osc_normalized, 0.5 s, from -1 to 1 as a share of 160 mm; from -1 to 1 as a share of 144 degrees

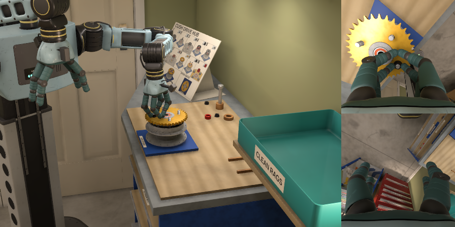R 560 -192 372, 0 0 -100, 0 100 0, 112, tips 19 -66 131, 19 66 131, -19 66 131, -19 -66 131. L 439 245 135, 6 1 -100, 7 -100 0, 0, tips 18 6 128, 19 -8 128, -19 -15 131, -19 14 131. Base. Camera 1507 -717 785, -66 63 -41, 69 72 0

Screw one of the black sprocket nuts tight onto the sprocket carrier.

[0.000, 0.000, 0.000, 0.000, 0.000, 0.000, -1.00, 0.000, 0.000, 0.000, 0.000, 0.000, 0.000, 0.000, 0.000, 0.000, 0.000, 0.000, 0.000, -0.067, -0.082, -0.001, -0.003, 0.001, -0.395, 1.00, 0.000, -0.085, -0.048, 0.000, 0.126, -0.072, 0.000, 0.121, -0.079, 0.000, -0.124, -0.076, 0.000, 0.000, 0.000]
